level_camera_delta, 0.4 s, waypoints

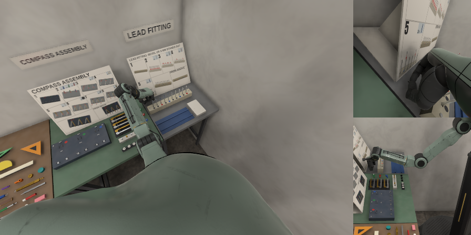R -210 716 623, 7 100 5, 67 -9 74, 0, tips 22 47 129, 25 63 130, 8 53 78, -13 51 69. Base. Head 14 56. Camera 1531, 0 83 56, 100 0 0

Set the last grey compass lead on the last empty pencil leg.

R502500500500490499500t500504498i500497499m500500500r500500500 B500500500
